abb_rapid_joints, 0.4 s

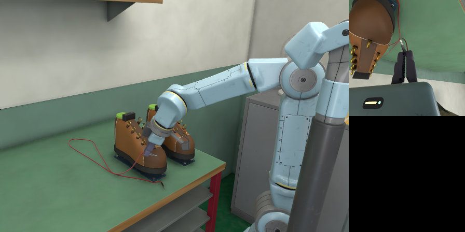R joints -31 -4 -3 121 -16 44 -29, 420 173 133, 41 16 -90, -70 69 -20, 5. Torso joints 339. Base. Camera -193 708 563, 64 -68 -36, -71 -70 5
MoveAbsJ [-30.6,-4.1,-3.4,121.0,-15.9,43.5,-29.1], vmax, fine, tool0;
g_MoveTo 4.5;
Set_torso [339.3];
Set_base [0.0,0.0,0.0];

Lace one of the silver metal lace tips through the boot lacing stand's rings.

MoveAbsJ [-55.8,-6.6,-31.8,122.8,-1.3,34.7,-69.2], vmax, fine, tool0;
g_MoveTo 0.0;
Set_base [0.0,-0.1,0.0];
